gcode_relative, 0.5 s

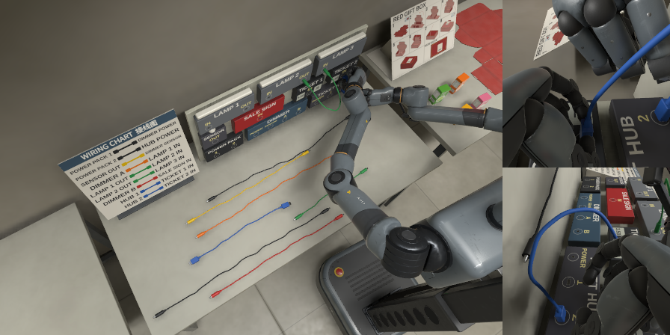R 691 -175 84, 81 13 -57, 0 97 23, 15, tips 17 25 107, 26 67 109, 6 44 75, -13 41 67. L 763 -133 148, 81 1 -59, -17 96 -22, 6, tips 17 -29 107, 25 -59 108, 6 -44 74, -13 -40 66. Base. Camera 95 638 1279, 38 -19 -90, -45 -89 0

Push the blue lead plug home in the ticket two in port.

T1 G91 G1 X-0.2 Y-0.4 Z0.0 A0.0 B0.0 C0.0 S15.0
T2 G91 G1 X0.1 Y1.1 Z0.3 A0.0 B0.0 C0.0 S0.0
T2 M100 (thumb) 1.7 -13.0 -7.7
T2 M100 (index) -1.1 10.7 -7.6
T2 M100 (middle) 0.0 -0.1 -4.2
T2 M100 (ring) -0.1 -0.1 -3.7
